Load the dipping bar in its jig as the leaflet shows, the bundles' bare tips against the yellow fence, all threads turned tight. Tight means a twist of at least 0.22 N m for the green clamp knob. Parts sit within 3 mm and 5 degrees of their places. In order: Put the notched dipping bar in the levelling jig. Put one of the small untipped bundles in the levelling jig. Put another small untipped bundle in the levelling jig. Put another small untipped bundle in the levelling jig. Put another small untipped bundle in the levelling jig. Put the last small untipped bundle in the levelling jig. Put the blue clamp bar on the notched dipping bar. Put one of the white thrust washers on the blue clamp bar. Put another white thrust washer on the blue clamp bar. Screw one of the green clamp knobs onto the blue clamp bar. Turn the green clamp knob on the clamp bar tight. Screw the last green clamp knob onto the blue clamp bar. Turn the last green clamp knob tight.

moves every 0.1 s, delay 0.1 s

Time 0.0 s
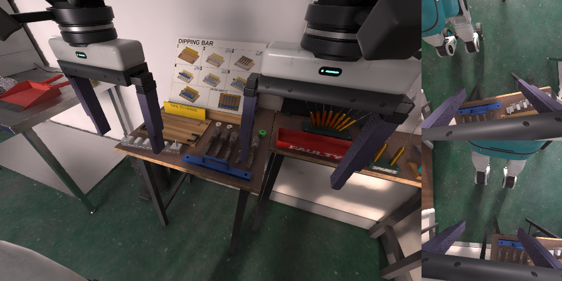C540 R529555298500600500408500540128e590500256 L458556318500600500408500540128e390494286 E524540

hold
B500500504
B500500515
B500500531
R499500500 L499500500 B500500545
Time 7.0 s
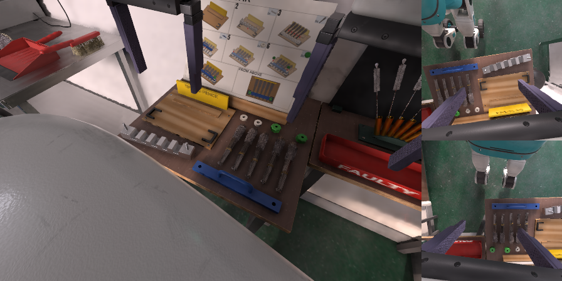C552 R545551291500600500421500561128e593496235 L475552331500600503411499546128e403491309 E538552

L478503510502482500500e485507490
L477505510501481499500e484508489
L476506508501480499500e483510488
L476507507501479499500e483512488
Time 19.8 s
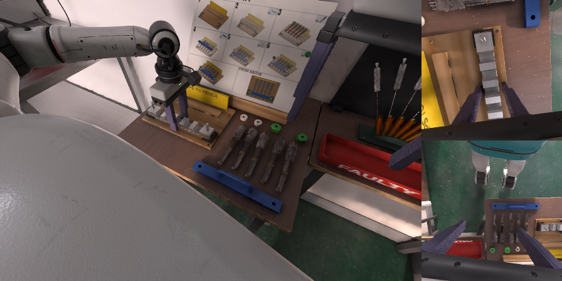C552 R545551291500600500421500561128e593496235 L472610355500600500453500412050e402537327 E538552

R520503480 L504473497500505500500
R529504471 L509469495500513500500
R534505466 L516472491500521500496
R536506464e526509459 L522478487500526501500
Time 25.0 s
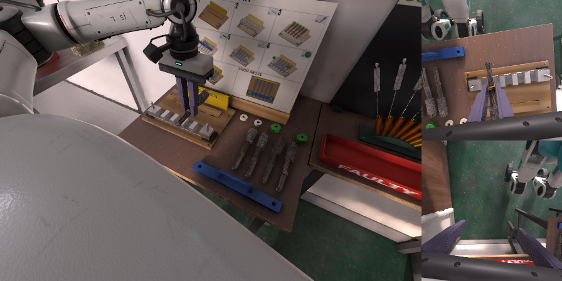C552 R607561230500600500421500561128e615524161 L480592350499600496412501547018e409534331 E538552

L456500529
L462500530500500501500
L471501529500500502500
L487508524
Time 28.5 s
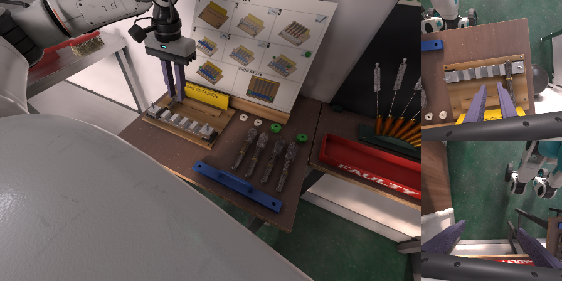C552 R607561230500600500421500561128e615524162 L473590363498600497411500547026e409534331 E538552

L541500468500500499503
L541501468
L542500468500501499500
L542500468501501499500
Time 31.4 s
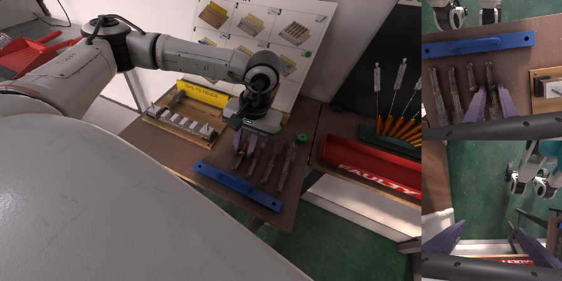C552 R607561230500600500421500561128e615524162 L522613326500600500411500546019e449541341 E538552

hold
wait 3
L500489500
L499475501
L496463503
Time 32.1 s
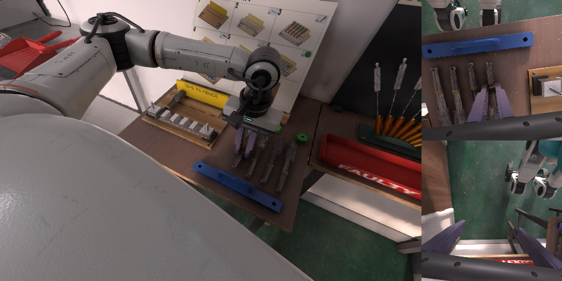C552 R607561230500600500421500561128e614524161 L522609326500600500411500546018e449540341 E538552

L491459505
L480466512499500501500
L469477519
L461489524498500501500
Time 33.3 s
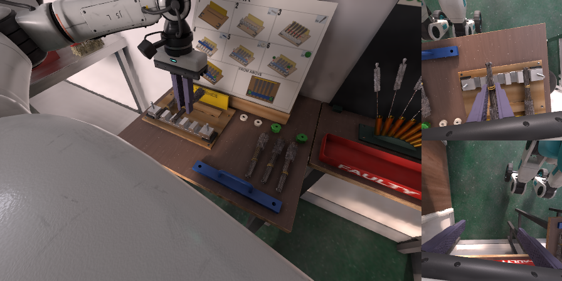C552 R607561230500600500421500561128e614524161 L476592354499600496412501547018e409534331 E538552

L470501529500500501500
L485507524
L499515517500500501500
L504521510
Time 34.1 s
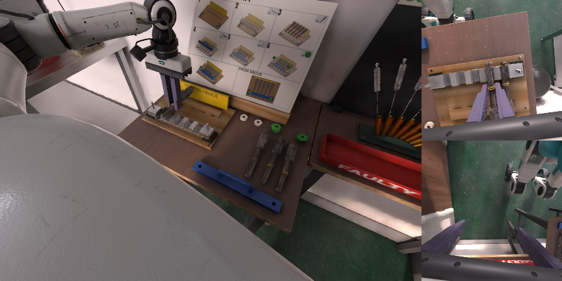C552 R607561230500600500421500561128e615524161 L467602367497600495412500547018e406536329 E538552

L500500500
L500501500
L501506501
L501512501
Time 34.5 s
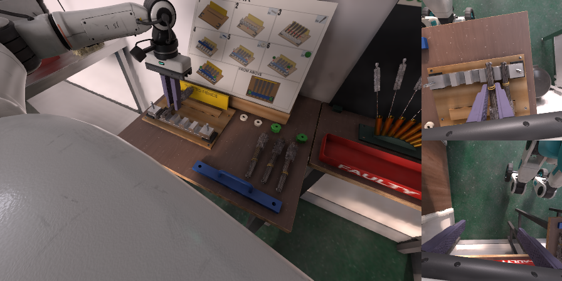C552 R607561230500600500421500561128e615524161 L467602367498600495412500547018e406536329 E538552

L501515501
L501513501
L501508501
L501504502e502497502
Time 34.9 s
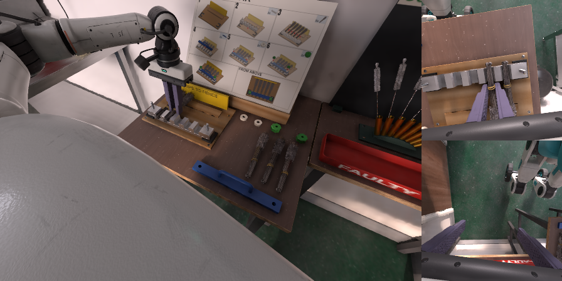C552 R607561230500600500421500561128e615524161 L467608367497600495412500547018e406538329 E538552

L501502502
L501500502500500500510
L500500500500500500508
hold
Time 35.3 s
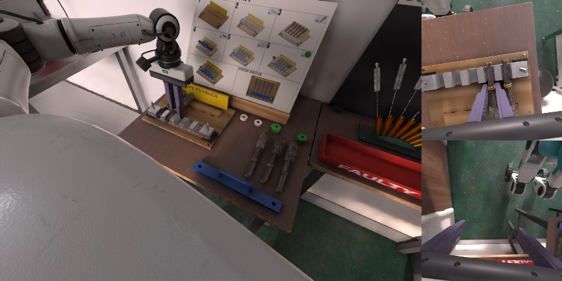C552 R607561230500600500421500561128e615524162 L468609368497600495412500547018e407537330 E538552

hold
hold
hold
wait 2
L500489501
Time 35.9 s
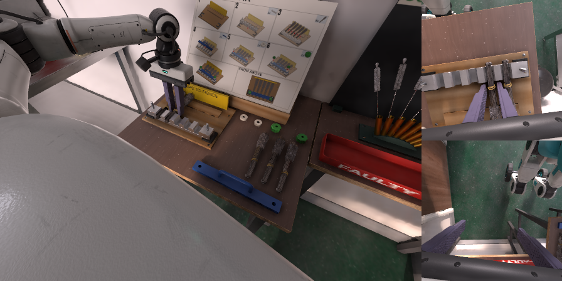C552 R607561230500600500421500561128e615524162 L468609368497600495412500547026e407537330 E538552

L502476501
L507465497
L514462492
L524469484501499500500
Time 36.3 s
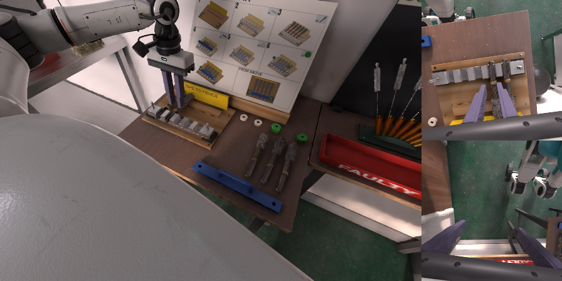C552 R607561230500600500421500561128e615524161 L470597367498600495412500547026e407535330 E538552

L532480476
L537491471
L540498469500500500500
L541500468500499499500e527497511
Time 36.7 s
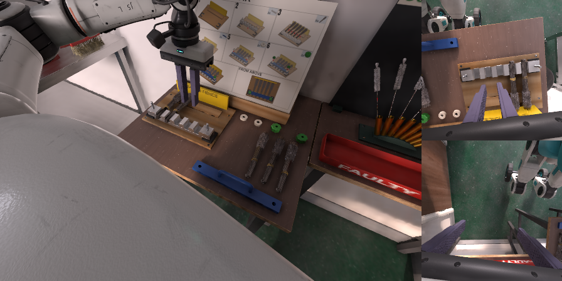C552 R607561230500600500421500561128e615524162 L484590356497600496411499546026e414533334 E538552

L542500467501499499503e527494510
L541500467
L541500467500500499500
L542500467500500499500
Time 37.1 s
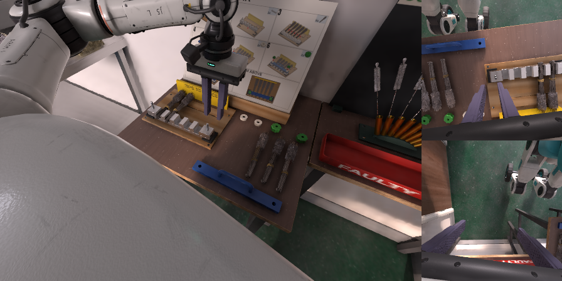C552 R607561230500600500421500561128e614524162 L502590342498600498411499545029e427531339 E538552

L541501468501499499500
L541502468
L540505469
L535514473500500499500
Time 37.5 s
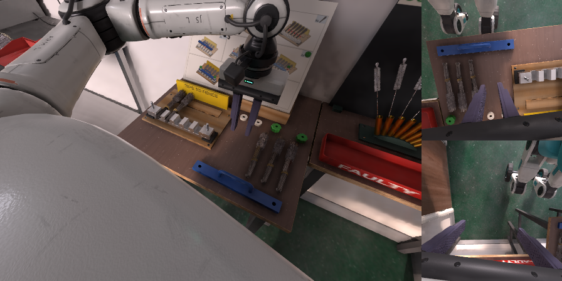C552 R607561230500600500421500561128e615524162 L521590328498600499410499544029e446531341 E538552

L527523479501500499500
L515525488
L507522495
L502514498
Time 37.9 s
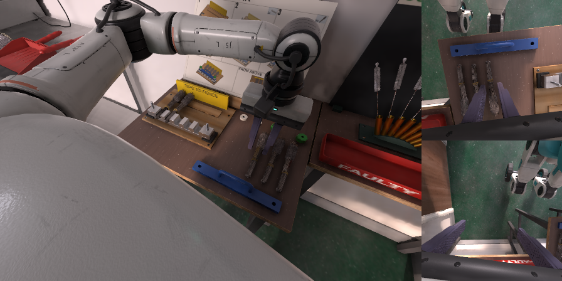C552 R607561230500600500421500561128e614524162 L530600320499600500410499544029e459535341 E538552

L500505499500500499500e498498501
Le497496500
L500499501
L500501501
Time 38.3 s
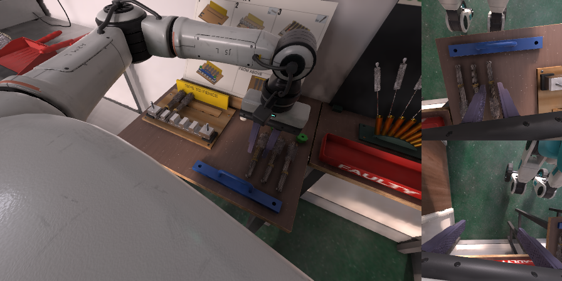C552 R607560230500600500421500561128e615524162 L531602320499600500410499544029e459535341 E538552

L500507500
L500513500500499499500
L500518500
L500520500
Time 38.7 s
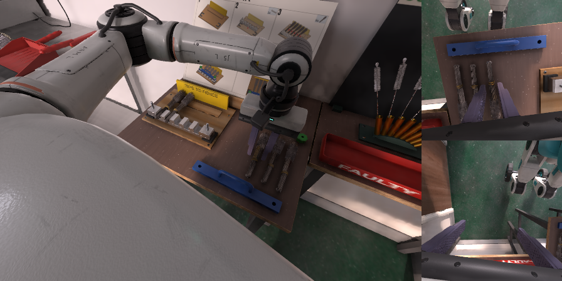C552 R607561230500600500421500561128e614524162 L531606320500600500410500543029e459537341 E538552

L500517501
L500512500
L500507500
hold
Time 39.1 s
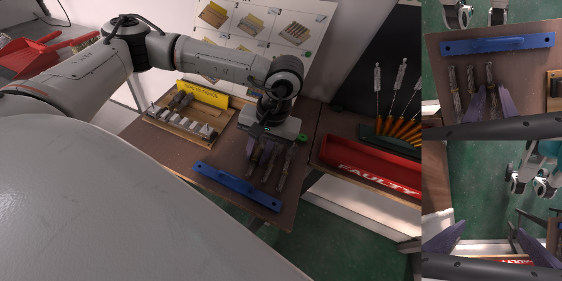C552 R607561230500600500421500561128e615524162 L531613320500600500410500543029e458540341 E538552

hold
L500500500500500500471
hold
hold
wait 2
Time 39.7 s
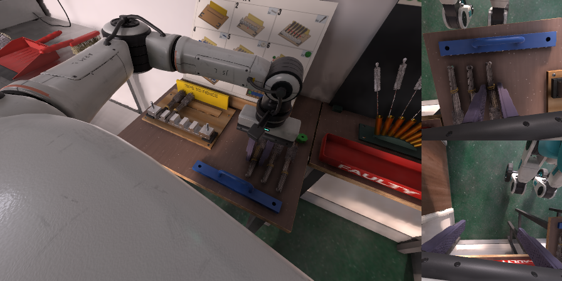C552 R607561230500600500421500561128e615524162 L531613320500600500410500543018e458541341 E538552

hold
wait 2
L500488500
L499475501
L496463503
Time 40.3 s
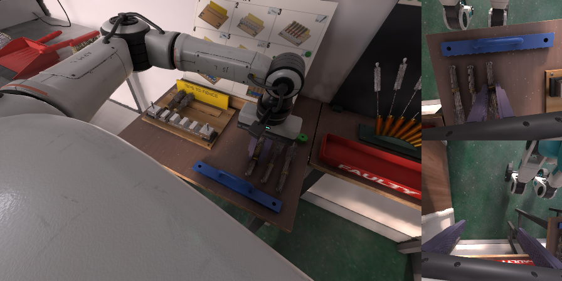C552 R607561230500600500421500561128e614524161 L531609320500600500410500543018e458540341 E538552

L490458506499501501500
L479465513
L468478520499501501500
L460489525498501501500
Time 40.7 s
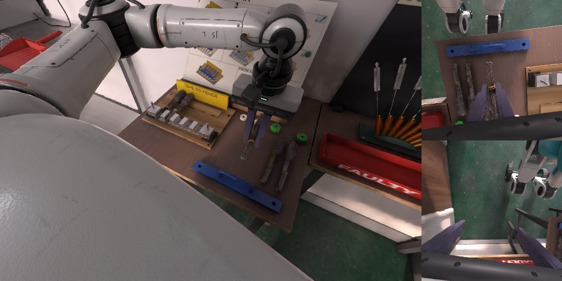C552 R607561230500600500421500561128e614524162 L524594324500600499410500544018e453533341 E538552

L456497528
L455500529499501501500
L455500529
L455500529499501502500e458497489
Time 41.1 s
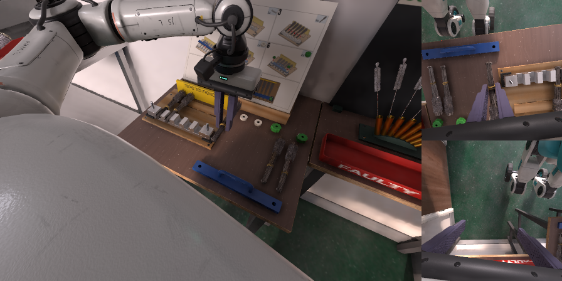C552 R607561230500600500421500561128e615524161 L505592336500600497411501546018e433533340 E538552

L454500530
L454500530
L456500529499501501500
L462500530
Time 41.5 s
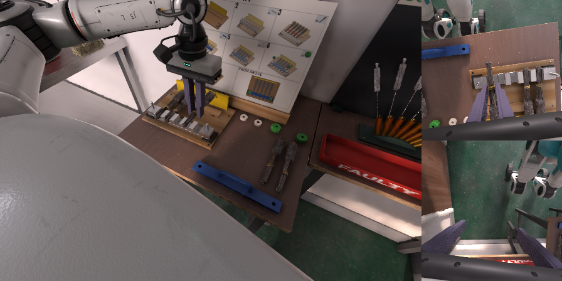C552 R607561230500600500421500561128e615524161 L485592349498600496412501547018e415533334 E538552

L470501530
L485508525
L499515518
L504521509501500501500
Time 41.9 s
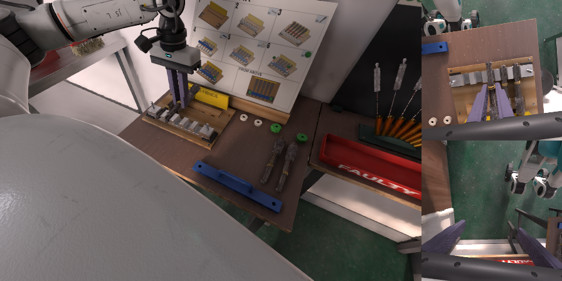C552 R607561230500600500421500561128e615524161 L474595361498600494412501547018e409534331 E538552

L502522503
L501513501
L501504500
L500500500500500500500
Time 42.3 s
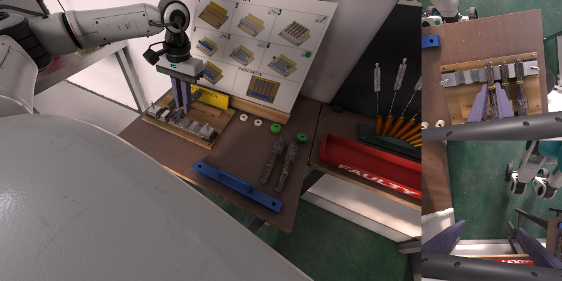C552 R607561230500600500421500561128e615524161 L475602362497600495412500547018e410536332 E538552

hold
L500501500
L501507500500498500500
L502513500500496500500
L501514500
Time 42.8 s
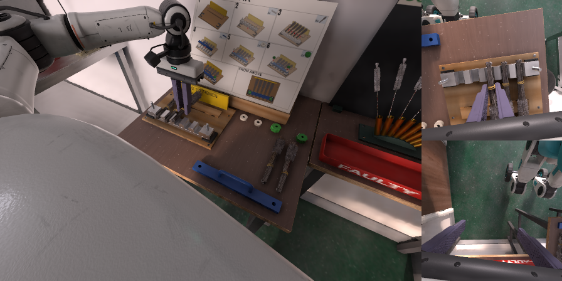C552 R607561230500600500421500561128e615524162 L475604362497600495411500545018e410536332 E538552

L501512501
L501508502
L501505502
L501502502
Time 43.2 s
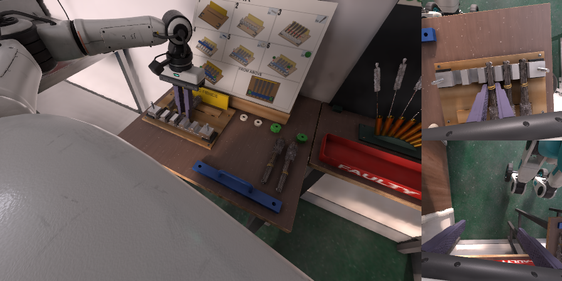C552 R607561230500600500421500561128e615524161 L476609363497600495410500544018e411538332 E538552

L501500501500499500510
L500500500500499500508
L500500500500500500500
hold
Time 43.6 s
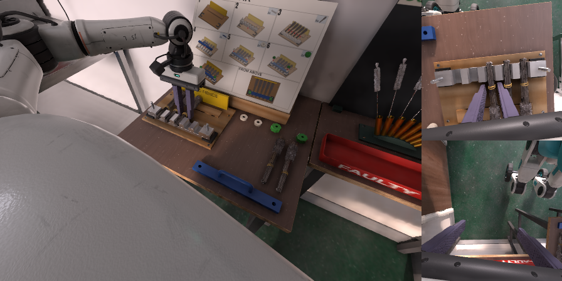C552 R607561230500600500421500561128e614524161 L476609363497600495410500543028e411538332 E538552

hold
hold
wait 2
L501488501
L502475501
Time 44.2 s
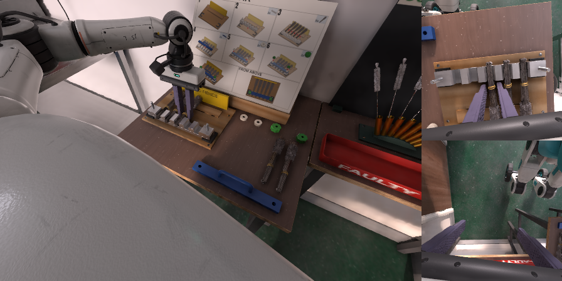C552 R607561230500600500421500561128e615524161 L476609363497600495410500544026e411538332 E538552

L507465497
Re500500500 L514462492e509487504
L525469484500501500500
L533480477501501500500
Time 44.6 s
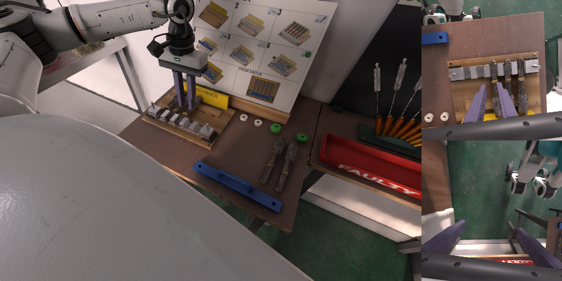C552 R607561230500600500421500561128e615524161 L479595362498600495410500544026e413534333 E538552

L539491471501501500500
L541497468501501499500
L542500467
L543501467500501499500
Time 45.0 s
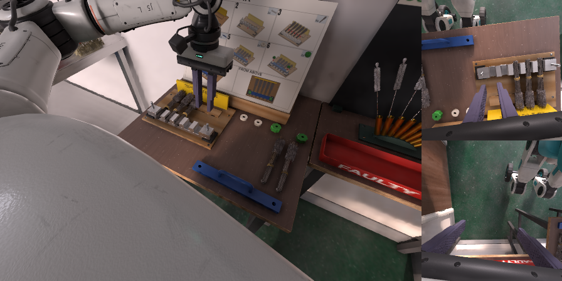C552 R607561230500600500421500561128e614523162 L496590350498600497411499545026e424532338 E538552

L543501467500501499500e537495507
L542500468501501499500
L542499468
L543500468501501499503
